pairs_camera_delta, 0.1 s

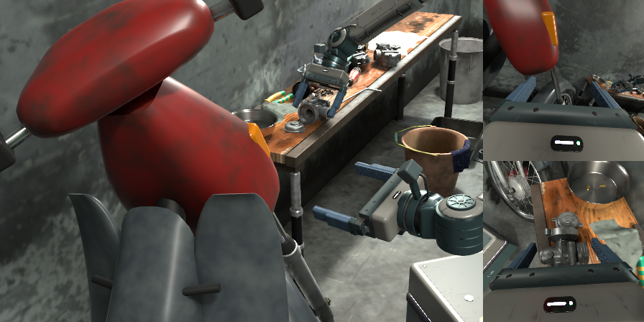R 203 -149 1921, -41 90 -11, -76 -28 58, 110. L 164 48 1111, -71 -20 67, 64 -58 51, 110. Camera 1264, -5 -90 -44

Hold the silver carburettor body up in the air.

R: position x=-2 y=+3 z=+0 rotation rx=+0.1 ry=+0.1 rz=+0.0 | L: position x=+0 y=+0 z=+0 rotation rx=+0.1 ry=+0.0 rz=+0.1
